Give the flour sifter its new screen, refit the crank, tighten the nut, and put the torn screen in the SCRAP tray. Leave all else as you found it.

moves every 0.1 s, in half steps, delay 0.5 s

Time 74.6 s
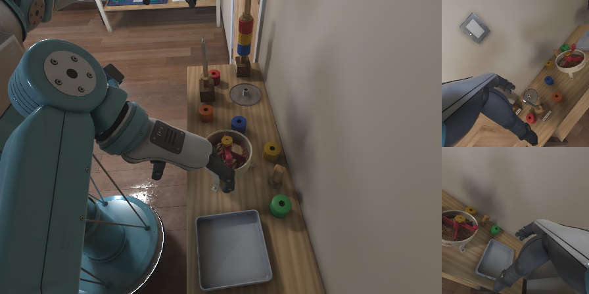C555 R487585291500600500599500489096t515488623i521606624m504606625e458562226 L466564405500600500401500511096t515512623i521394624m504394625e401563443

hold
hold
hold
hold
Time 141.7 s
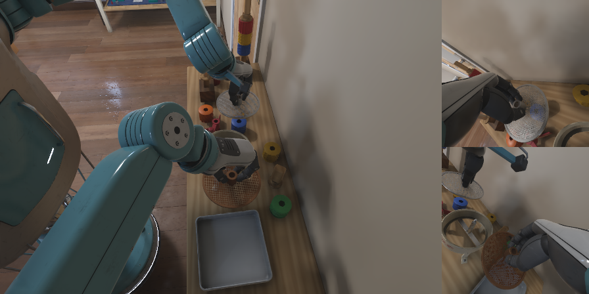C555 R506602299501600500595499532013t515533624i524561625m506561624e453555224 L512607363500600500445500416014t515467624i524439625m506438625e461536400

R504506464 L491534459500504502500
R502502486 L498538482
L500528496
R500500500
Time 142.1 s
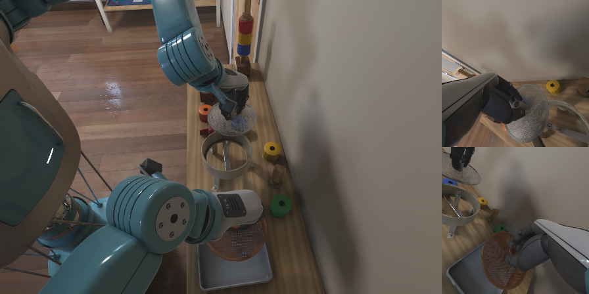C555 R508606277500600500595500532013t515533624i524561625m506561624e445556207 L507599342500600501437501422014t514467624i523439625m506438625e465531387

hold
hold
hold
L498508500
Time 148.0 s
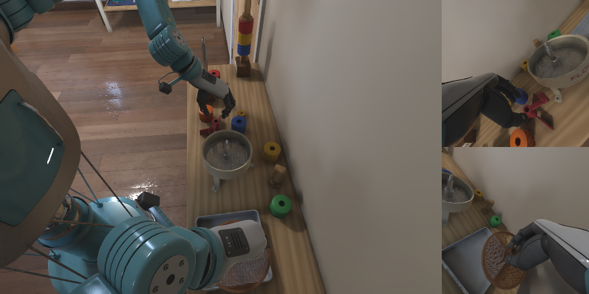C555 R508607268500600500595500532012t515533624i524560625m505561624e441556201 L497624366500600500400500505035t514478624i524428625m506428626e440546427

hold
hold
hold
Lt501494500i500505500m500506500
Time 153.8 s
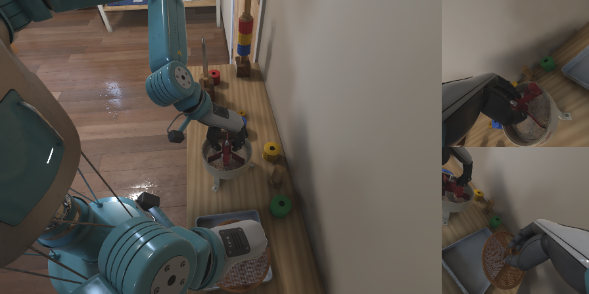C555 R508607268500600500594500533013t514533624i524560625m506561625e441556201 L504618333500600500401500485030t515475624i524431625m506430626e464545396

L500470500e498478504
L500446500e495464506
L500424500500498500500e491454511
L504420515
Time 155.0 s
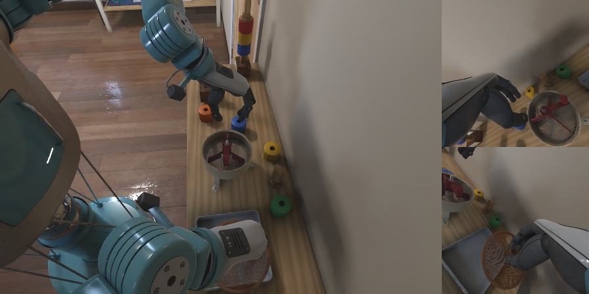C555 R508607268500600500594500533013t514533624i524560625m507561625e441556201 L507599343501600500402500482036t515479624i524428625m506427625e458534404

L522560587500492500500e477524524
L517580564e491528511
L510594537e504534498
L504590517
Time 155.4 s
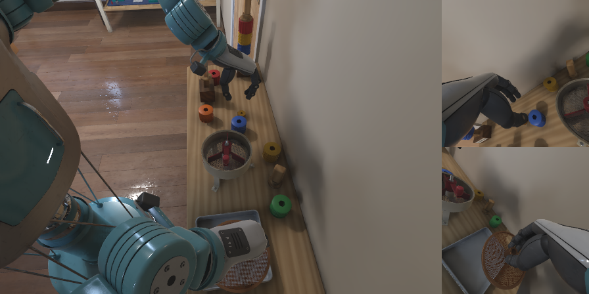C555 R508607268500600500594500533013t514533624i524560625m507561625e441556201 L513604366500600499403500476036t515479624i524428625m506427625e449538418

L502566504
L500540500
Rt503513496
L500502498500498500500
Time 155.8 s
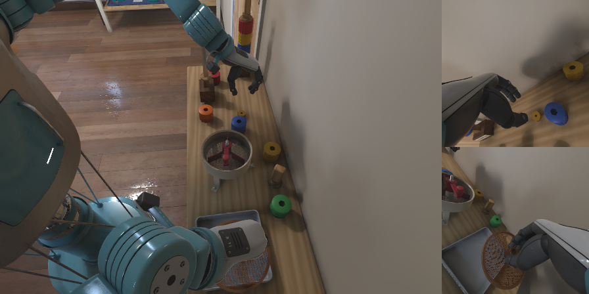C555 R508607268500600500594500533013t514533624i524560625m507561625e441556201 L517617382500600499404500472036t515479624i524428625m506427625e444543424

hold
hold
hold
L500516500
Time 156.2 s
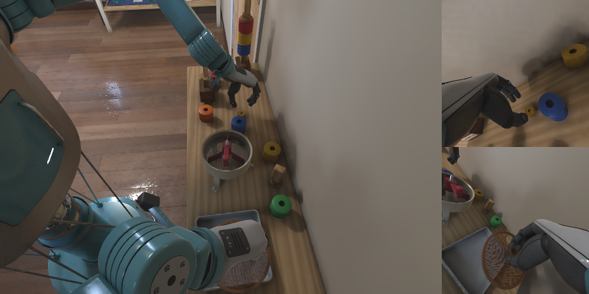C555 R508607268500600500594500533013t515533624i524561625m507561625e441556201 L518630383500600499404500472036t515479624i524428625m506427625e446549422

Rt500512496 L500532498
L500540498502500500500
L502538500
L500534500
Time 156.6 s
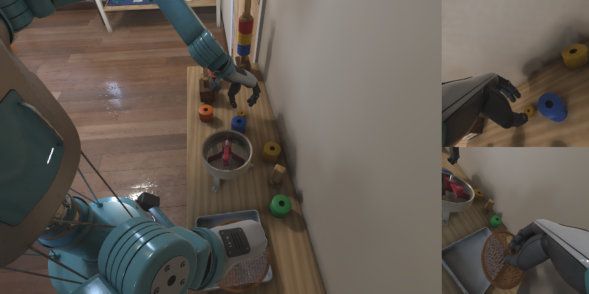C555 R508607268500600500594500533013t516533624i524561625m507561624e441556201 L518630383500600499404500471036t515479624i524428625m506427625e446549422

L500528500
L500516500e505502494
L500506500
hold
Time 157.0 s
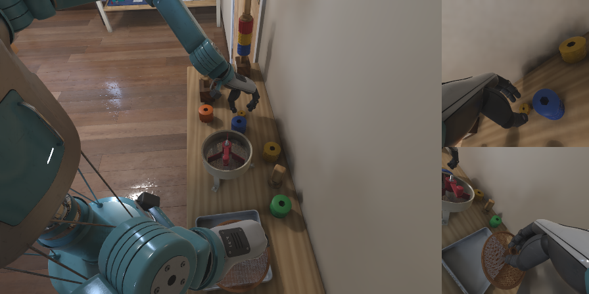C555 R508607268500600500594500533013t515533624i524561625m507561624e441556201 L518636383500600500404500471036t515479624i524428625m506427625e447552420

hold
hold
Lt500494500i500505500m500505500
Lt500489500i500511500m500511500
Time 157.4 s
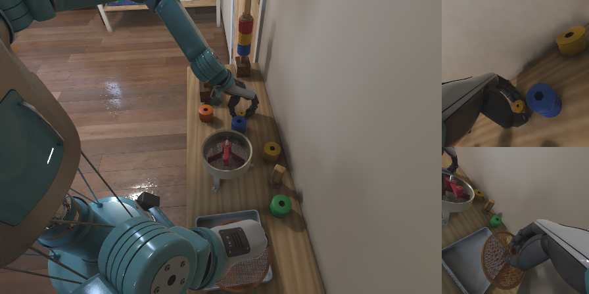C555 R508607268500600500594500533013t515533624i524561625m507561624e441556201 L518641383500600500404500471036t515479624i524428625m506427625e448555419

Lt500496500i500501500m500501500
Lt501491498i500503499m500503499
Lt502484495i499506498m500506497
Lt502481494i499510498m499510497
L500490500t501484495
L500472500t501484495i499509497
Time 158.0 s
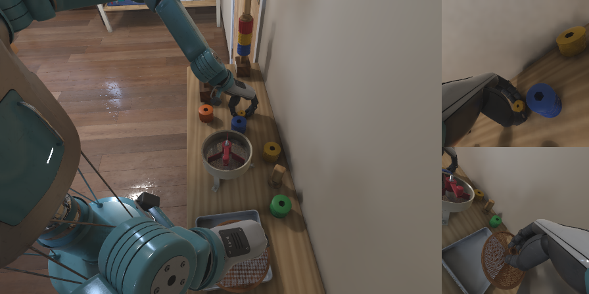C555 R508607268500600500594500533013t515533624i524561625m507561624e441556201 L518641383500600500404500471026t515474624i524433625m506432625e449554419

L500450500
L500428500
L500416500i498508498e484460516
L500412500e484460514
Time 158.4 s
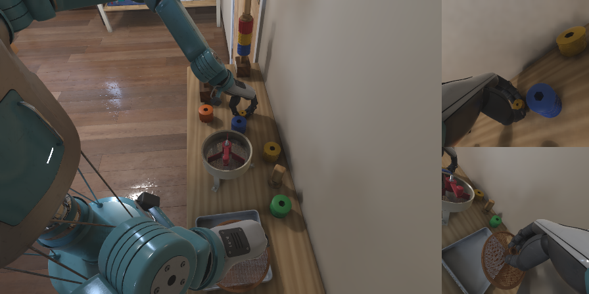C555 R508607268500600500594500533013t515533624i524561625m507561624e441556201 L518641383500600500404500471020t516469623i524435625m506433625e449554419

L499412494500494500500e491464507
L496416485500484500500e500466498
L492424467500470500500
L488436448500452500500
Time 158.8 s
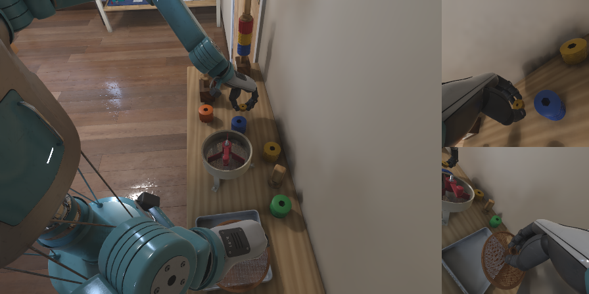C555 R508607268500600500594500533013t515533624i524561625m507561624e441556201 L518631383500600500404500471019t515469624i524436625m506434625e446550421

L485452434500436500500
L482468426500426502500e571480409
L481480421500420502500e570484395
L479484419500418500500
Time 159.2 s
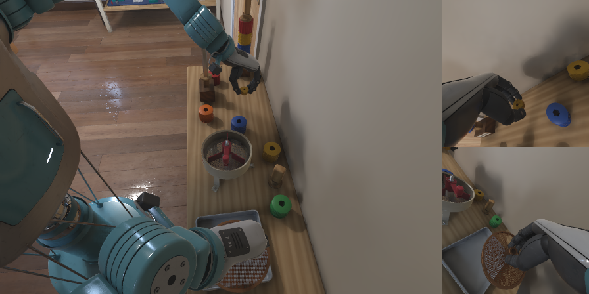C555 R508607268500600500594500533013t515533624i524561625m507561624e441556202 L517613382500600500406500466019t515469624i524435625m505434625e444542423

L479488417502418500500e554492379
L479488417502420502500e541472372
L479484417500420500500e527460368
L479484419500420500500e512462373
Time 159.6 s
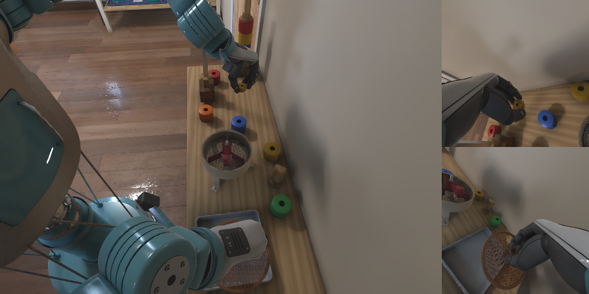C555 R508607268500600500594500533013t515533624i524561625m507561624e441556202 L514602369500600500428500431019t515469624i524435625m505434625e455537411

L481490423500422500500e505484386
L482502430500428500500e504518408
Rt499512496i499493498m500493497 L486522448500448500500t500484495m501508497e505536438
L493544473500474500500e504536466
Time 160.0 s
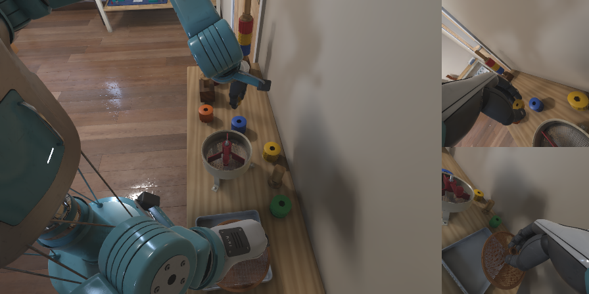C555 R508607268500600500594500533013t515533624i524561625m507561624e441556201 L510599352500600500479500402019t515469624i524435625m505435625e466534386

L497550492500492500500
Rt500508498i499496499m499496498 L498542500
L500524500498500500500
L500510500
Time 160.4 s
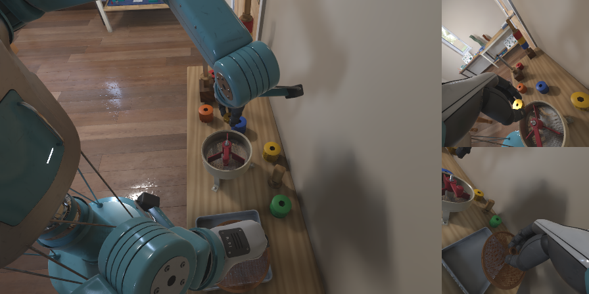C555 R508607268500600500594500533013t515533624i524561625m507561624e441556201 L506597336500600501535500406019t515469624i524435625m505435625e468531362

Rt501508498
hold
hold
L502500500
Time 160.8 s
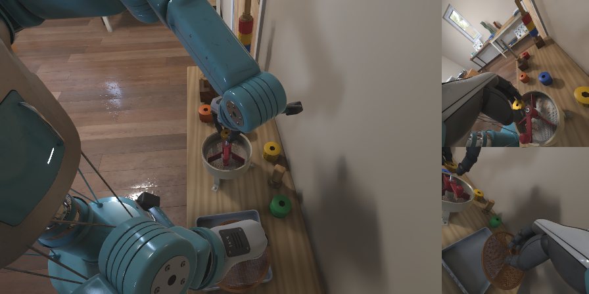C555 R508607268500600500594500533013t514532624i524560625m507561624e441556201 L505606332500600501546501411019t514469624i524436625m506434625e469538357

L504502498
L502504498
hold
L500504500
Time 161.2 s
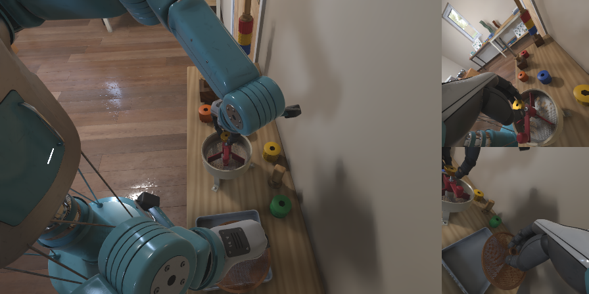C555 R508607268500600500594500533013t514532624i524560625m506561624e441556201 L505608332500600500546500411019t514469624i524436625m506434625e469539358

L500506500
L500506500
L500504500
L500504500
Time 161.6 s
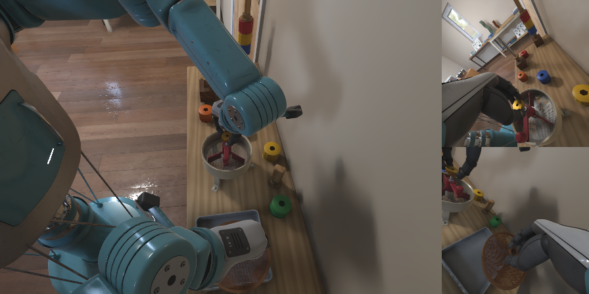C555 R508607268500600500594500533013t514532624i524560625m506561624e441556201 L505608332500600500546500411019t514469624i524436625m506434625e469539357

hold
hold
hold
L500502500t503479493i498511497m500511496
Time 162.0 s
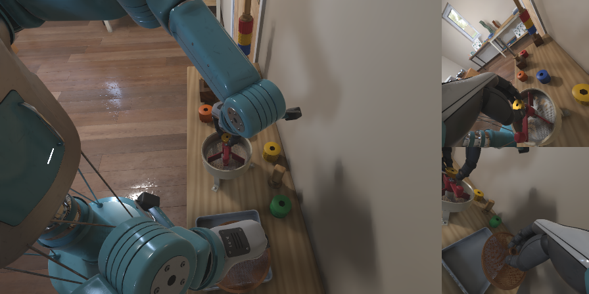C555 R508607268500600500594500533013t514532624i524560625m506561624e441556201 L505609332500600500546500411019t514469624i524436625m506434625e469540357

L500506500t503478492i498512496
L500508500
L500508500
hold
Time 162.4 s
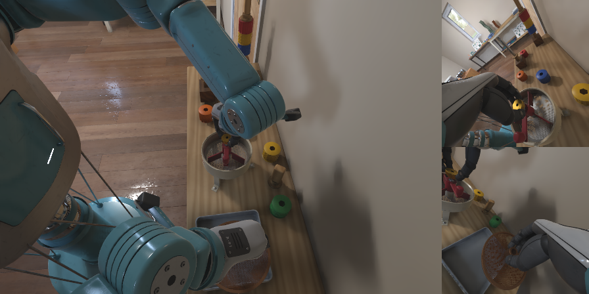C555 R508607268500600500594500533013t514532624i524560625m506561624e441556201 L505609332500600500546500411019t514469624i524436625m506434625e469540357

L500500500500506500500
L500500500500528500500
L500502500500556500500
L500500500500584500500e497458528
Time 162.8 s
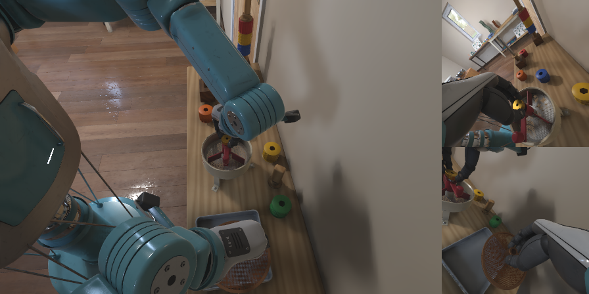C555 R508607268500600500594500533013t514532624i524560625m506561624e441556201 L505611332500600500546500411018t514469624i524436625m506434625e469541357

L500500500500602500500
L498502500500610500500e497472562
L500500500500612500500
L500500500498612500500
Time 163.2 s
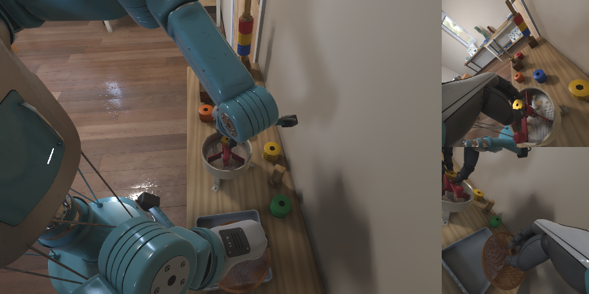C555 R508607268500600500594500533013t514532624i524560625m506561624e441556201 L505611332500600500534500406018t515469624i524436625m506435625e469540357

L500500500498610500500e483470579
R500500500 L500500502500610500500
L500500502500612500500e475504600
L500500502500612502500
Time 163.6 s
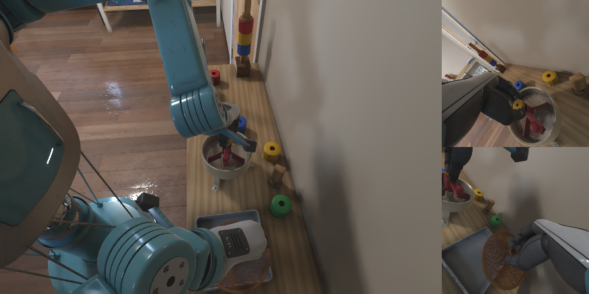C555 R508607268500600500594500533013t514532624i524560625m506561624e441556201 L505611332500600501461501408018t515469624i524436625m506435625e468532366

L500500502500610502500e464530601
L500500502500604500500
L500502502498598500500e473496547
L500502502498582500500
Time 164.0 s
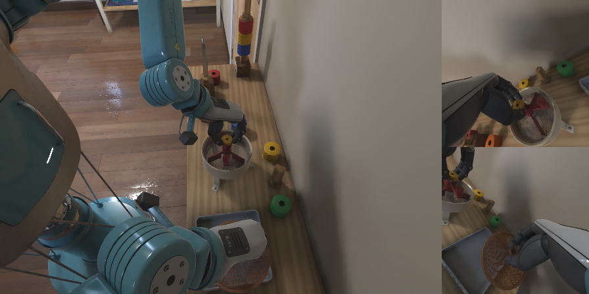C555 R508607268500600500594500533013t514532624i524560625m506561624e441556201 L504611332500600500406501466018t515469624i524436625m506435625e465527383

L500500502500564500500
Re500502500 L502500502500552500500e499486494
L504500500500548500500e501518506
L504500500500548500500e500550522
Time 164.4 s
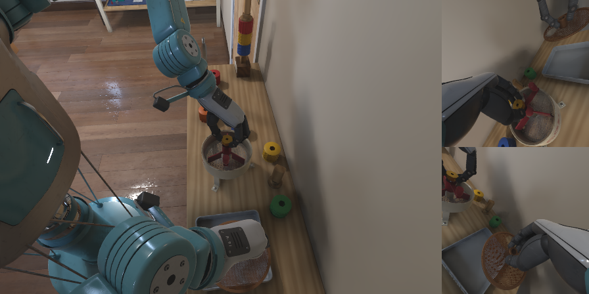C555 R508607268500600500594500533013t514532624i524560625m506561624e441556201 L504611333500600500409500542018t515469624i524436625m506435625e458531403

L502500500500556500500e501578524
L502500500502564500500e504592515
L502500500500570500500e510588497
L502502502500584500500e521576470
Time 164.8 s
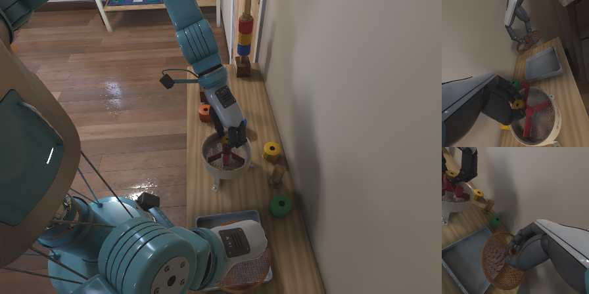C555 R508607268500600500594500533013t514532624i524560625m506561624e441556201 L504611333500600500438500578018t515469624i524436625m506435625e456527405

L504502502500600500500
L504502500500610500500
L502502500502614500500
L502500500502602500500
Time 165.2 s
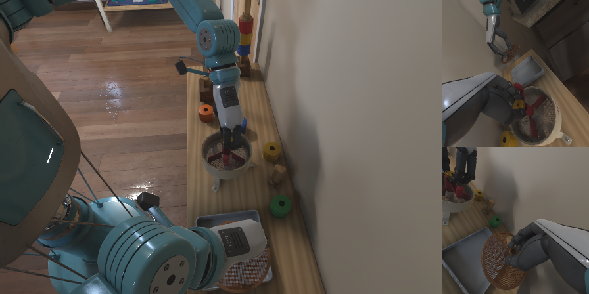C555 R508607268500600500594500533013t514532624i524560625m506561624e441556201 L504611333500600500475500597018t516469624i524436625m506435625e456541409

L502500500502582500500e527498402
L500500500502552500500
hold
Lt499478492m500511495
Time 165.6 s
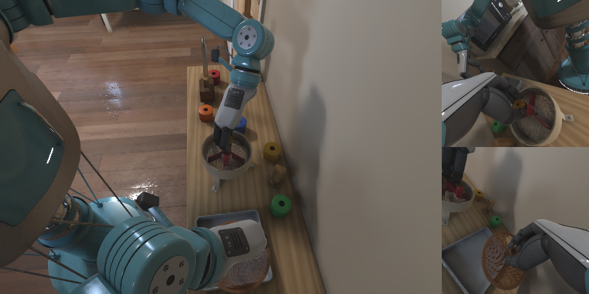C555 R508607268500600500594500533013t514532624i524560625m506561624e441556201 L505611333500600499545501589018t517469624i524436625m506435625e463553398

hold
Lt499480493i498510497m500510496
Lt500491498i499505499m500505499
Lt501500500i500499500m499500500
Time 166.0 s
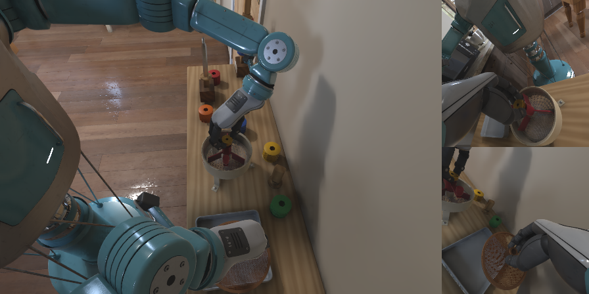C555 R508607268500600500594500533013t514532624i524560625m506561624e441556202 L505611333500600499583501556018t517469624i524436625m506435625e468554380

L502502500500498500500t501501500m500499500
Rt502508498i499495498 L502502500500492500500t500501500i500498500m500498500
L500502500500472500500t500502500i500498500m500498500
L500502500500446500500t500504500i500497500m500497500
L500500502500416500500i500497500e473494596
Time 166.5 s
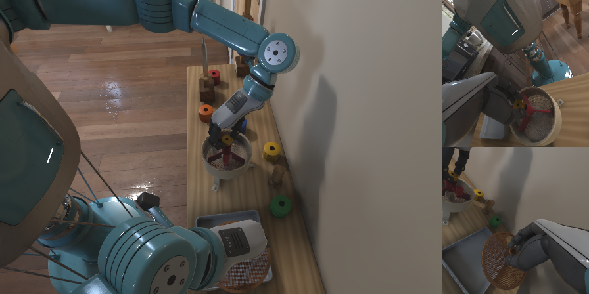C555 R508607268500600500594500533013t514532624i524560625m506561624e441556201 L505611333500600500583500556020t516470624i524436625m507434625e468554379

L500500502500394500500t500503500m500499500
L498498502500388500500t499502500
Rt500509498 L498498500498394500500t499502500e456466584
Rt500510497 L500498498496404500500m500499500
